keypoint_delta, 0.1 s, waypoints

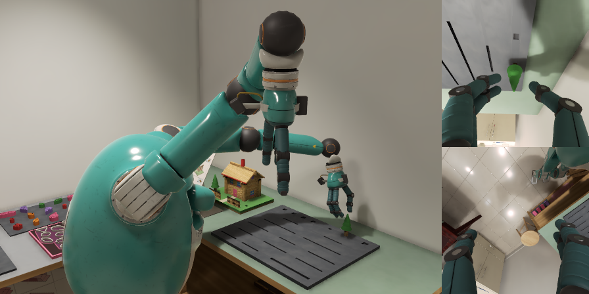R 99 264 748, 0 100 0, -1 0 100, 126, tips 0 -75 146, 12 74 147, -12 74 147. L 447 684 1502, 22 94 -26, 77 0 64, 46, tips 0 32 145, 12 -31 146, -12 -32 146. Base. Camera 789, 0 28 96, 100 0 0

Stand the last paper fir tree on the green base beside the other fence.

R501500501500500499500500499 L509538489487500491511500511t500491500i500507500m500508500 B500500500
